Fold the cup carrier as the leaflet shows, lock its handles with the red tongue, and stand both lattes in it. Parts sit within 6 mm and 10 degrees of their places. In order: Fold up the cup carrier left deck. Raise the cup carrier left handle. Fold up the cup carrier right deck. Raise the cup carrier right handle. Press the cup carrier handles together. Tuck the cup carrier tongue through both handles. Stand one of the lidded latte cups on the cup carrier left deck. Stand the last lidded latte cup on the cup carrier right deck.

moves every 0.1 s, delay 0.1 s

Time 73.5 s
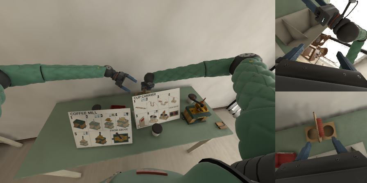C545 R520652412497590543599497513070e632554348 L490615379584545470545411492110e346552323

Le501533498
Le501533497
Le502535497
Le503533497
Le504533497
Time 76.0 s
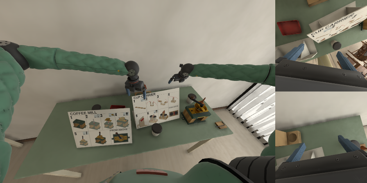C545 R589633416499588548598492516110e672547303 L497621357510599498591490459110e367538339

R547500497499502502500 L520517478512500513500
R546500498499501502500 L520516478512500513500
R545500498499501502500 L520516478512501512500
R544501497499500502500 L521518476512500509500
R542504494499500502500 L521520474511500504500
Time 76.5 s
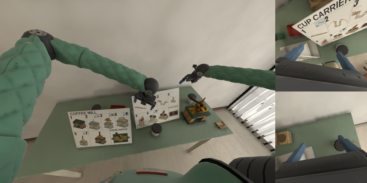C545 R614635415496588546599498514110e680551286 L508631346487597521589520460110e396531351

R537510489500499501500 L521523471510500498500e540517511
R532516485501498501500 L521527469510499492500e532525509
R527522480503496501500 L523528468510499488500
R524526476504495501500 L523529466509499485500
R521529475503495501500 L522528467509499485500
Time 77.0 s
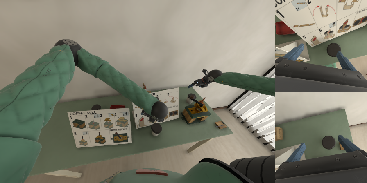C544 R633644407491587548598500518110e684554272 L520645330498592539592517465110e416541356

R518526477503495500500 L521526470508500486500e521542502
R515522480503496500500 L518522475507500488500
R512517483502497501500 L513516480505500491500
R505509490501498500500 L507508487503500495500
R500501496500499500500
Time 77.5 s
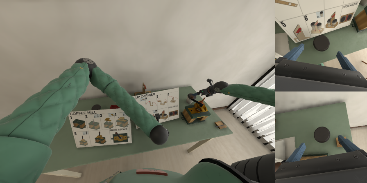C544 R642657397486585551597500526110e686555261 L530658317516585550594501467110e426563357

L498500498500500499500
R499498499
L499498499
hold
hold
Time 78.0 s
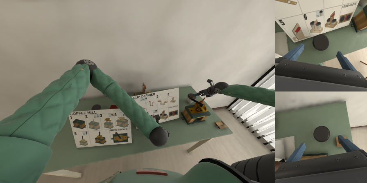C544 R642658397486585551596500526110e687556261 L530658316518585550595500467110e427565357

L500500499
hold
hold
hold
R497505503 L500506504
R496513508 L501514508e502506499
